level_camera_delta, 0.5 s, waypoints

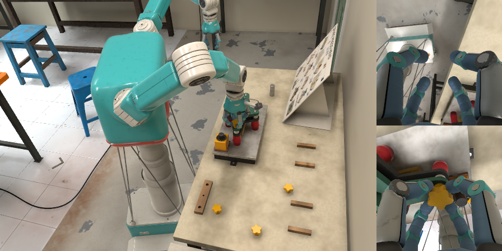R 76 830 940, 0 100 2, -97 1 -23, 23, tips 0 -20 123, 19 0 122, 0 17 122, -19 0 122. L 17 771 1443, -1 100 0, 76 1 65, 41, tips 0 27 123, 27 0 123, 0 -27 123, -27 0 124. Base. Camera 983, -8 66 75, 99 13 0

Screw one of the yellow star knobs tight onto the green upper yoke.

R500500500500544500485t500522487i474498485m500475484r527498484 L500500499500500500501t500500501i501500500m500500500r500500500 B500500499
